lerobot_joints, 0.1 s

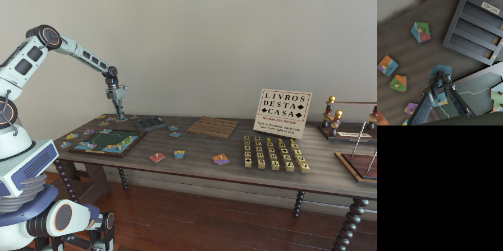R joints 15 49 -10 78 10 53 2, 582 -221 85, 1 -1 -100, -50 -86 0, 11. Torso joints 337. Base. Camera -556 -602 488, 91 -5 -42, -9 -99 -7
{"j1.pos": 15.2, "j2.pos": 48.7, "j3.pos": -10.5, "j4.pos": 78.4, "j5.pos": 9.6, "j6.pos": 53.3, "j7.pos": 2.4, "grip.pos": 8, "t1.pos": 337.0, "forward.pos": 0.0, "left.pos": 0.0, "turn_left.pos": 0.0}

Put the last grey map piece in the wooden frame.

{"j1.pos": 19.1, "j2.pos": 46.6, "j3.pos": -7.0, "j4.pos": 81.8, "j5.pos": 6.5, "j6.pos": 51.5, "j7.pos": -12.1, "grip.pos": 5, "t1.pos": 337.0, "forward.pos": 0.0, "left.pos": 0.2, "turn_left.pos": 0.0}
